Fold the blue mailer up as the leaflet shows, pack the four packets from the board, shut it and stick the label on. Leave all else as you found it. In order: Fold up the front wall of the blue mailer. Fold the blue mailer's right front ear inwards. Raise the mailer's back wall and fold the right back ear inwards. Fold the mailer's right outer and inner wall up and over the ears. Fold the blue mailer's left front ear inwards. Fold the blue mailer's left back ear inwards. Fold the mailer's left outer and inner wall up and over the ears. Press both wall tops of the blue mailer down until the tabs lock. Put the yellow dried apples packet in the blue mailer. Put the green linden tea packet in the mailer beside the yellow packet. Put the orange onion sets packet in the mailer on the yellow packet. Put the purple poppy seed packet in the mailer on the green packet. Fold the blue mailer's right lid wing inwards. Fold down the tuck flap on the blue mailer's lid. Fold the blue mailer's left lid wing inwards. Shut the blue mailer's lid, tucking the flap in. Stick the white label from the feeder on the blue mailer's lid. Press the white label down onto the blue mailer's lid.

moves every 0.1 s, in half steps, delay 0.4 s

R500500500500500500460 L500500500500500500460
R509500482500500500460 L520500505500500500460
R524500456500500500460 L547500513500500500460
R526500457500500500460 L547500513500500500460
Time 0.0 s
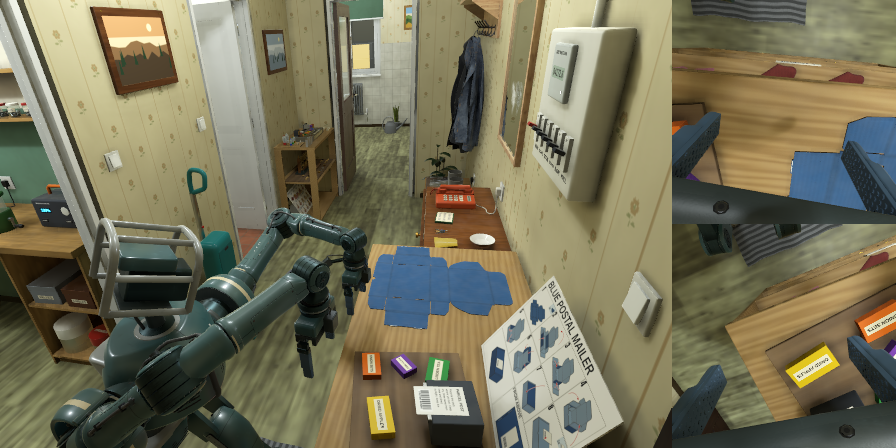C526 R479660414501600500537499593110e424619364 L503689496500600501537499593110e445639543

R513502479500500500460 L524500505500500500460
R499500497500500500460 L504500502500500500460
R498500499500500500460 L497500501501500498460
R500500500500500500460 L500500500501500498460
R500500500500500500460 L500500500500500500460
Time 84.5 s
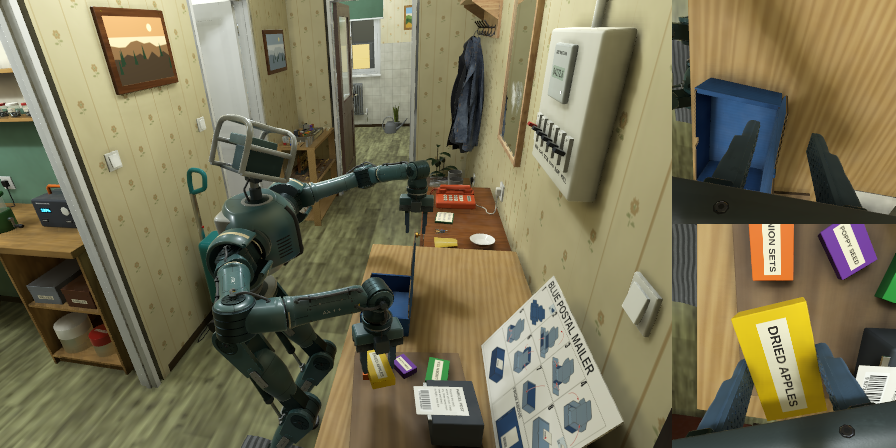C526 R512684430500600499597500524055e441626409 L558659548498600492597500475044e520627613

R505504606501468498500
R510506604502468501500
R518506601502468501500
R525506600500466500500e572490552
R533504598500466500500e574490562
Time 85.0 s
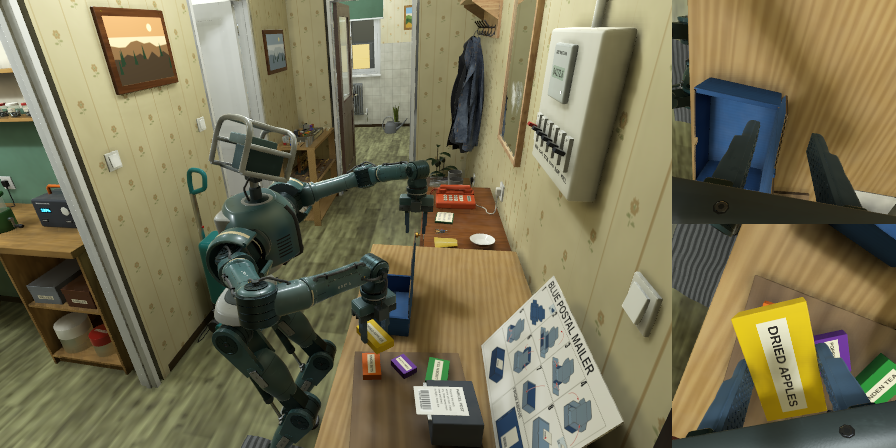C526 R512685461500600499583500556055e455622415 L558659548498600492597500475044e520627613

R536504597502468501500e571496567
R537506595503468499500e564502568
R537506595501468498500
R538506598501468498500
R538504598500468500500
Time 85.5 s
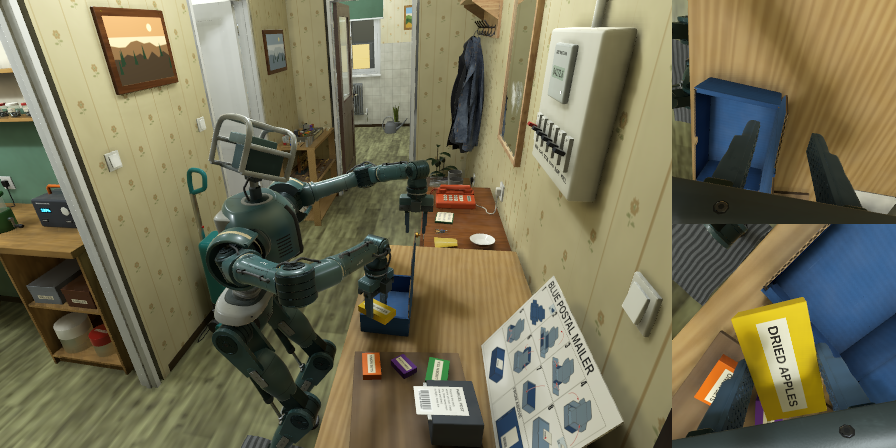C526 R520687489499600500562501579055e475620431 L558659548498600492597500475044e520627613

R536506592500470500500e544510585
R534508584501472498500e535510581
R525524557501480498500e523516556
R516542530501488498500
R511570510
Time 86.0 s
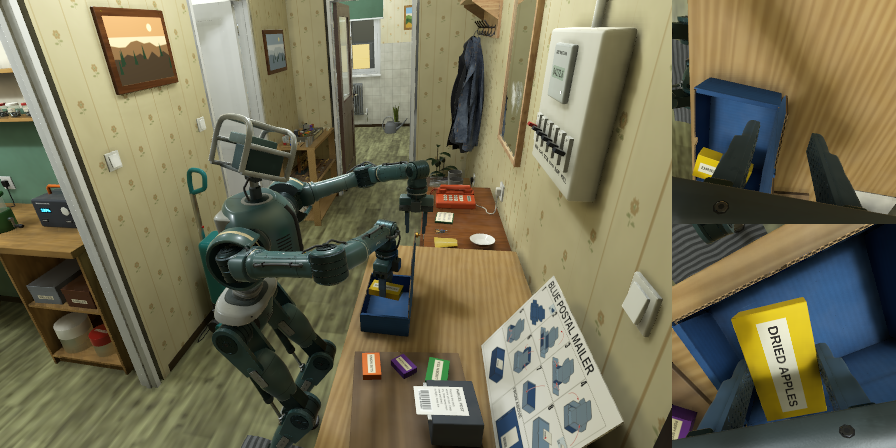C526 R530689515499600499535501594055e490623454 L558659548498600492597500475044e520627613

R506588501
R504576497
R502552496
R501526498
R500508500
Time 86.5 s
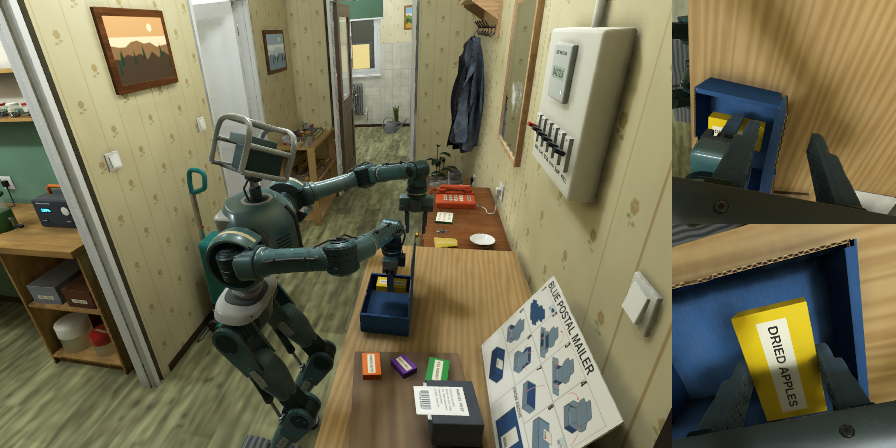C526 R534703524500600500525500597055e495632464 L558659548498600492597500475044e520627613

hold
hold
R500500500500500500518
hold
hold
hold
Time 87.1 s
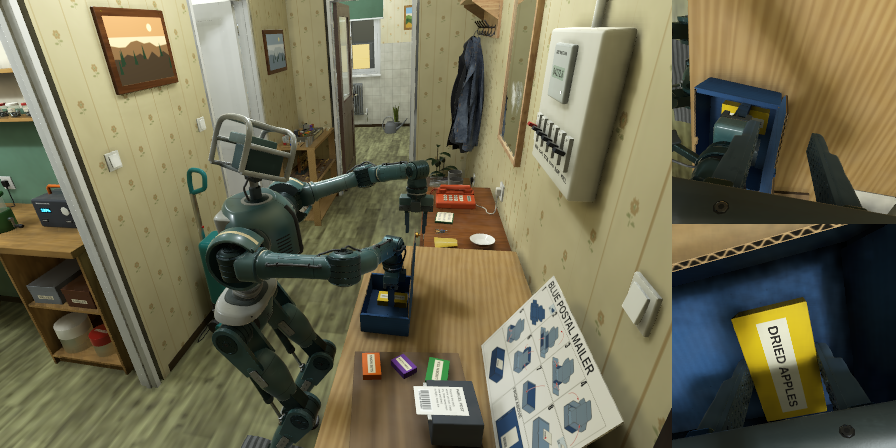C526 R535711524500600500525500597055e495636464 L558659548498600492597500475044e520627613

hold
hold
R500478500e497482496
R497436501e497462496
R496412500e493448492 L500500500
R493416496500498500500
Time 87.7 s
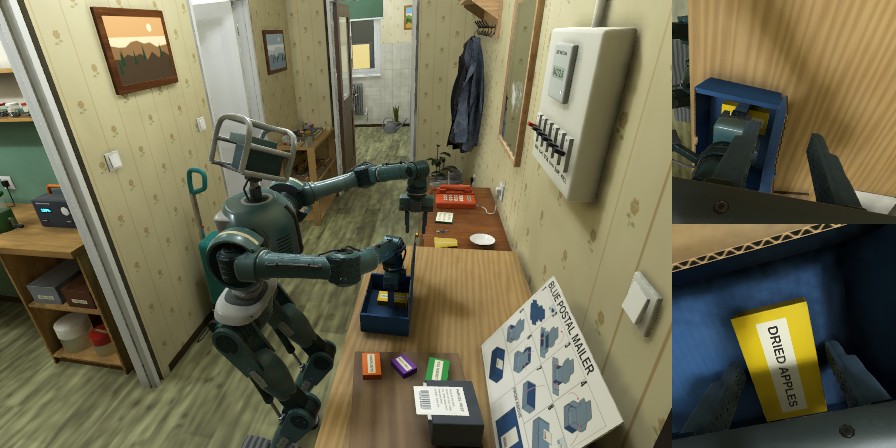C526 R535711524500600500525500597073e495636464 L558659548498600492597500475044e520627613

R488438483500492500500
R483464462499484502500
R477482439499476502500
R469492419500470500500
R466494411502466501500e458494418
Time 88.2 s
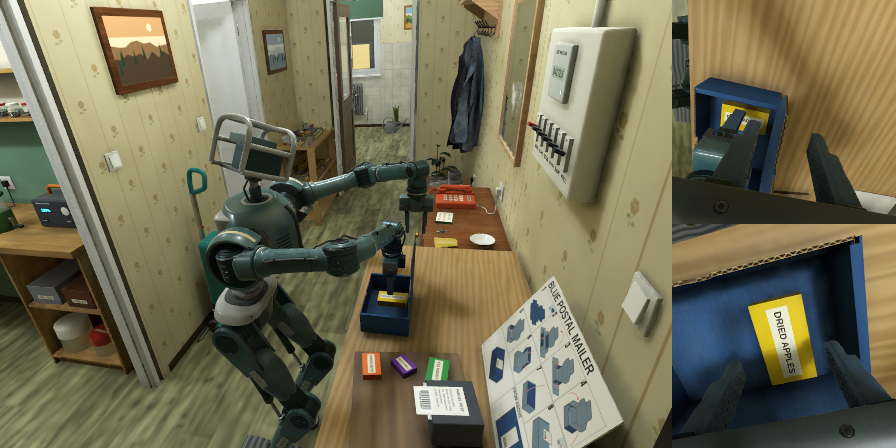C526 R533693523500600500523500597073e493625461 L558659548498600492597500475044e520627613

R466494411502464501500e452492422
R466494411500464500500
R466494409499464502500
R467494409499466502500
R467494409500466500500
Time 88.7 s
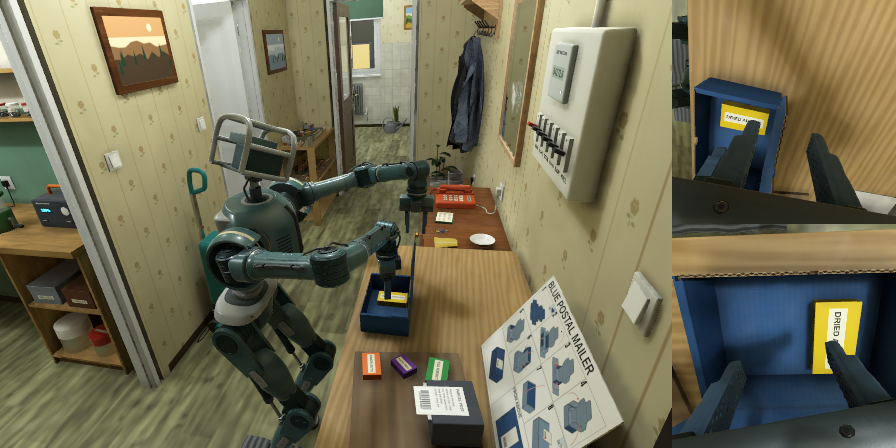C526 R525688501500600501493499600073e483623440 L558659548498600492597500475044e520627613

R469494410500464500500
R472494414499464502500e437502452
R487496419497464501500e447500464
R510498427500464500500
R536498438500464500500
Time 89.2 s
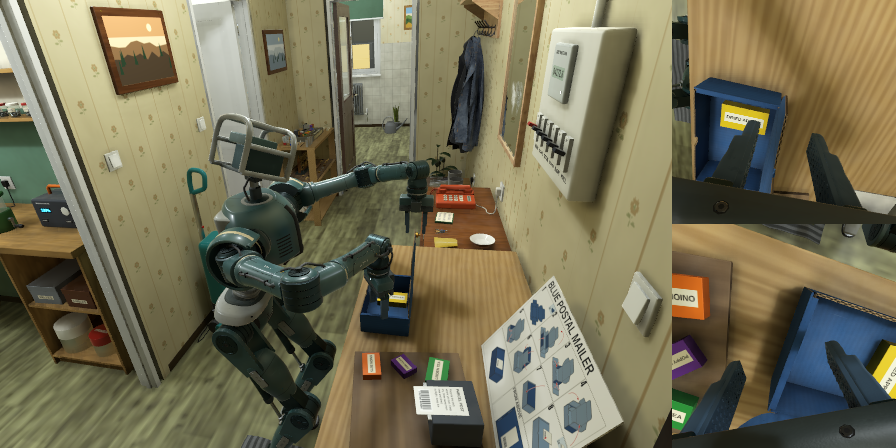C526 R516687476501600501461500592073e466625421 L558659548498600492597500475044e520627613

R560498448500466500500
R576500456498466499500
R583502459498464499500
R588502459498464499500e551498537
R588500459498464499500
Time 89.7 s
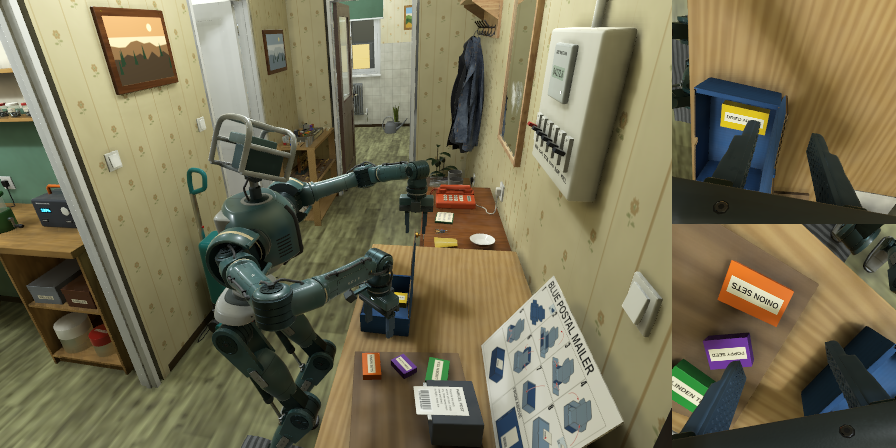C526 R519686459500600501435500576073e459627417 L558659548498600492597500475044e520627613

R588498459498464499500
R588500459500464500500
R570500468501472498500
R533500488499486497500
R508500497
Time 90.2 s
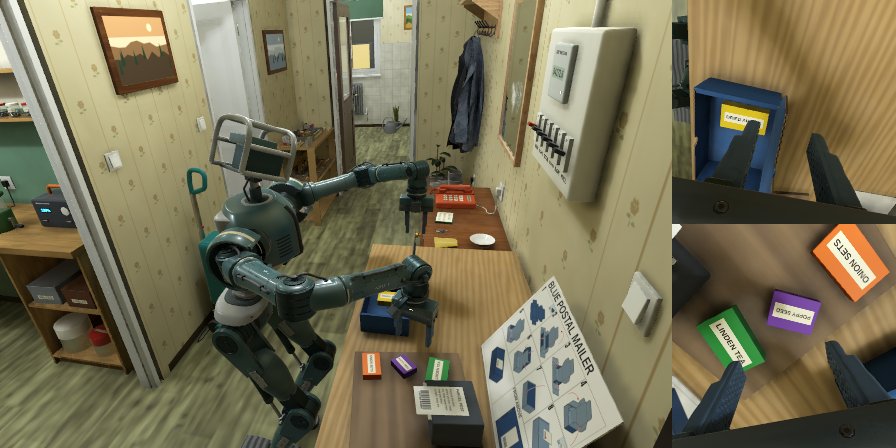C526 R542686447499600500413499550073e473629427 L558659548498600492597500475044e520627613

hold
hold
hold
R498538495
R495574488
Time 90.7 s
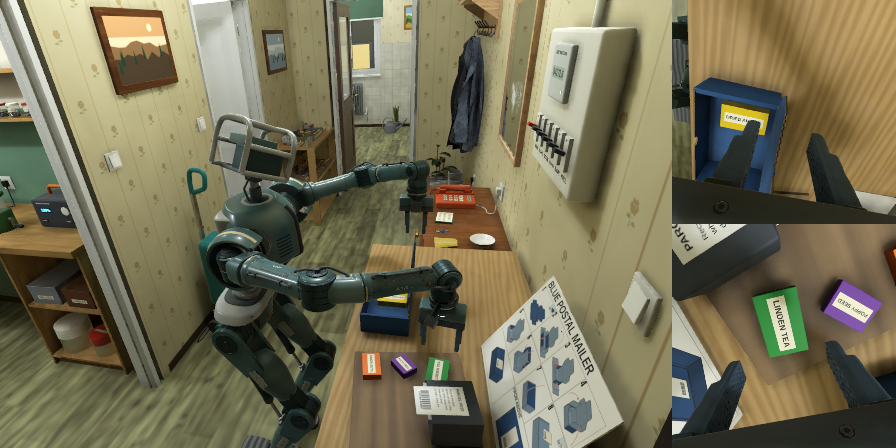C526 R554686442500600500406500535073e480631434 L558659548498600492597500475044e520627613

R495584488e496534494
R496572491e501526498
R497562496
R498550499
R500528500
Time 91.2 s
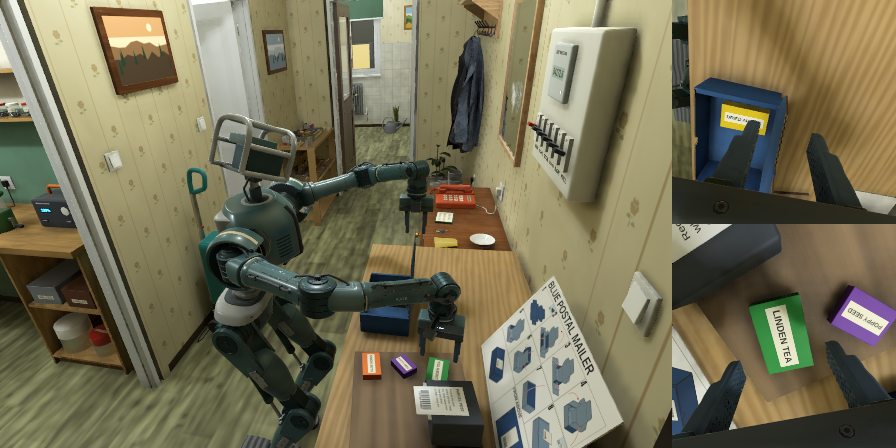C526 R553698440500600500406500535073e479636433 L558659548498600492597500475044e520627613

hold
hold
hold
R500500500500498500497
hold
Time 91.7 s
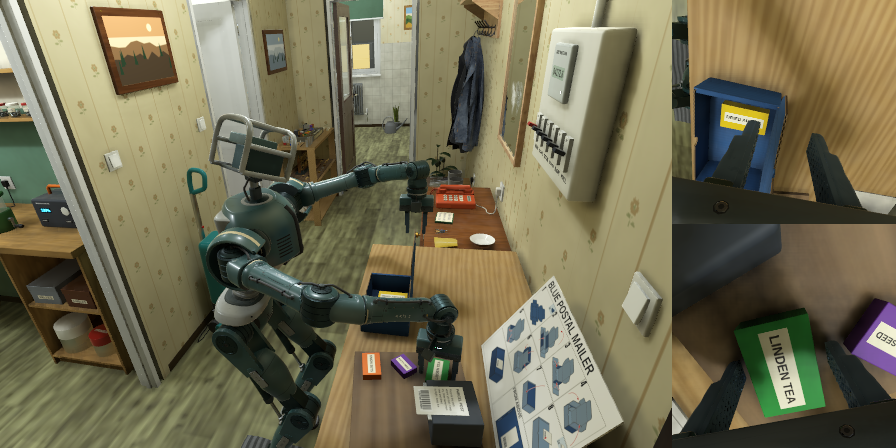C526 R553709439500600500406500535073e480641433 L558659548498600492597500475044e520627613

R500500500500500500497
hold
R500500500500500500497
hold
R500500500500500500497
hold
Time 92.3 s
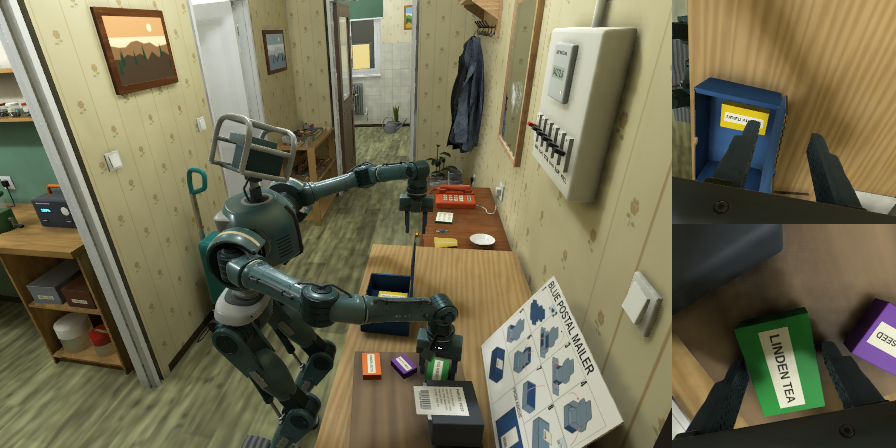C526 R553709439500600500406500535067e480641433 L558659548498600492597500475044e520627613

R500500500500500500497
hold
R500500500500500500497
hold
R500500500500500500497
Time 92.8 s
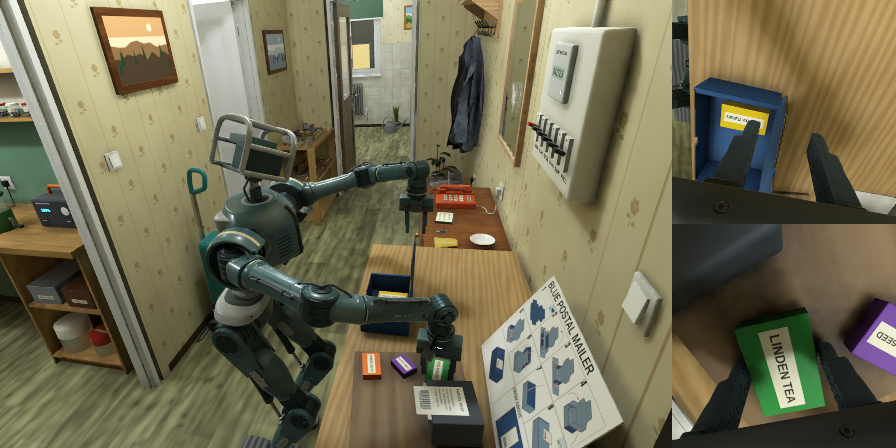C526 R553709439500600500406500535058e480641433 L558659548498600492597500475044e520627613

hold
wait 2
R500462500
R500424500
R501402498
R499404502e494450499
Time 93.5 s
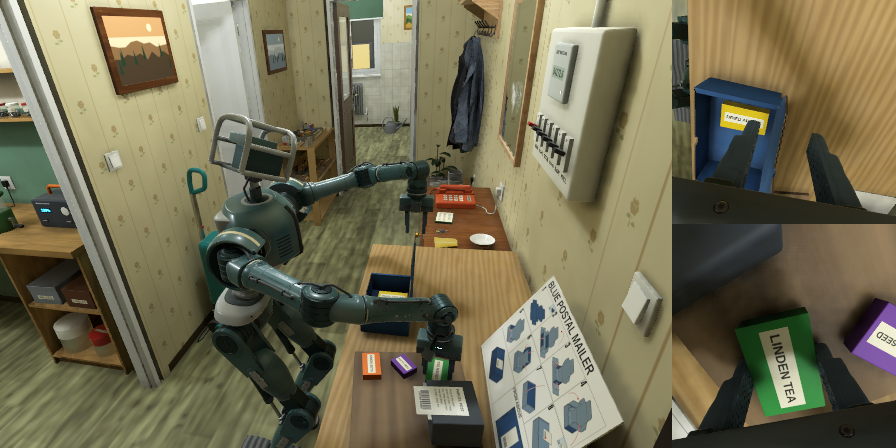C526 R553708439500600500406500535054e480641433 L558659548498600492597500475044e520627613

R492426507500506500500
R480452512500512500500
R461478520500520500500
R443496529499530502500
R435504536501536503500
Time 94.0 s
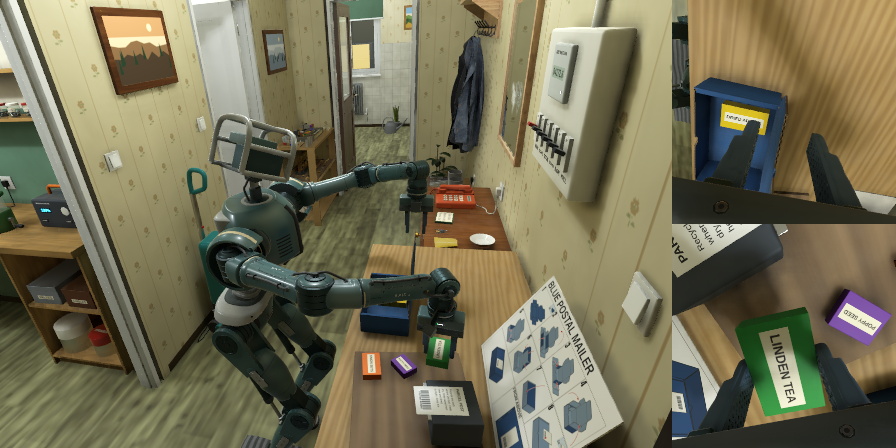C526 R551686440501600500407501538054e478630432 L558659548498600492597500475044e520627613

R434504538502536501500
R432504537502536501500e457488469
R429504538502536501500e460490473
R431504539500536500500e464494477
R434504538500536500500
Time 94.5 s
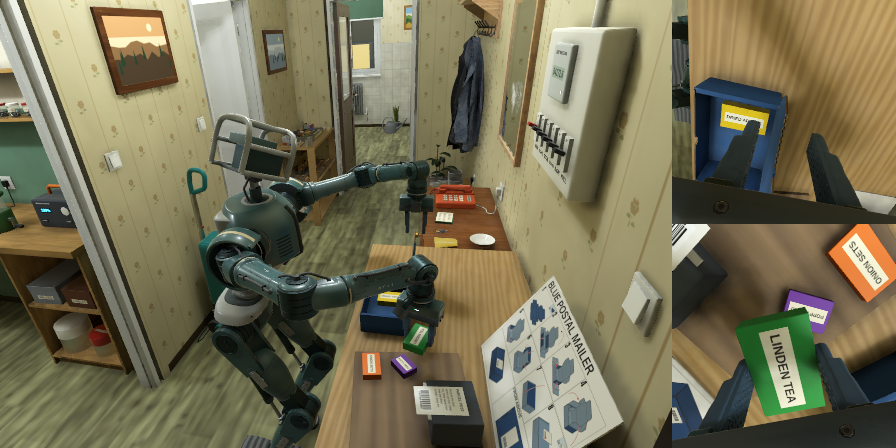C526 R535684449500600500422501563054e467628422 L558659548498600492597500475044e520627613

R439504541501538503500
R448504545501538503500
R466506550502536501500
R484506557500536500500
R504506563500536500500
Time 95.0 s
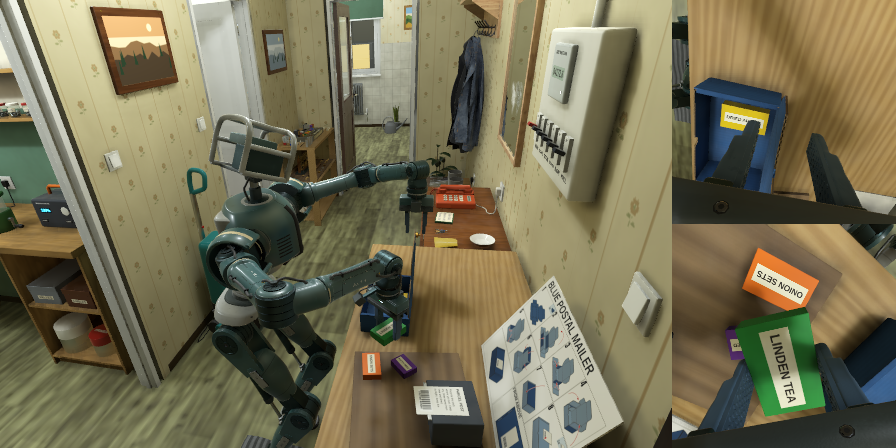C526 R519685459500600500446501584054e458626416 L558659548498600492597500475044e520627613

R519504568500536500500
R526506572502538501500e558490545
R531506572502538501500e556488549
R533506573500536500500
R532506570500536500500
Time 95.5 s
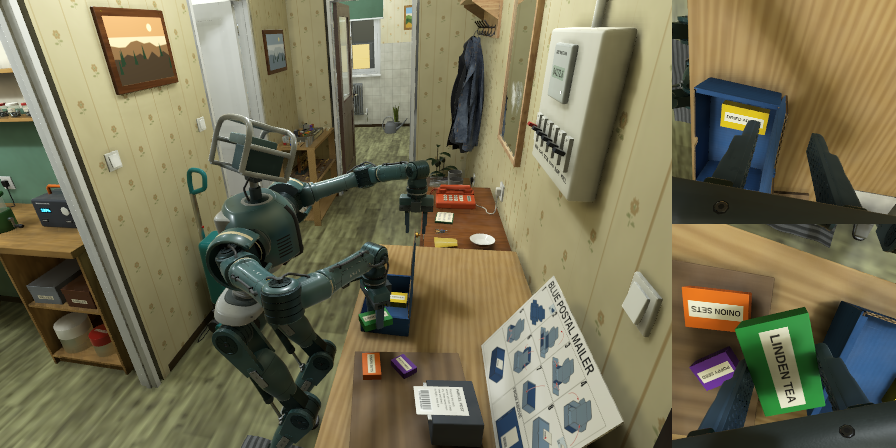C526 R517687477500600500481501598054e465625421 L558659548498600492597500475044e520627613

R530506569500536500500
R530508565500532500500
R523524548501524498500
R515544528501514498500e520516526
R509572509e516528517
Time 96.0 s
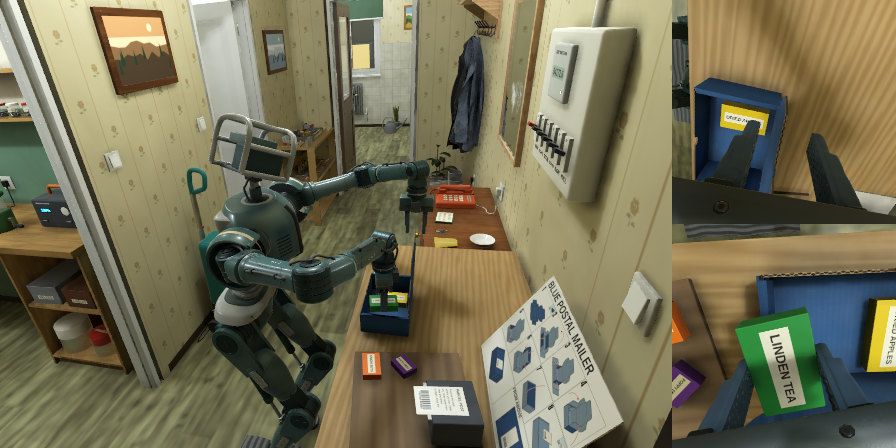C526 R524689494499600500512500599054e480624436 L558659548498600492597500475044e520627613

R506588501
R503578499
R503552499
R501526498
hold
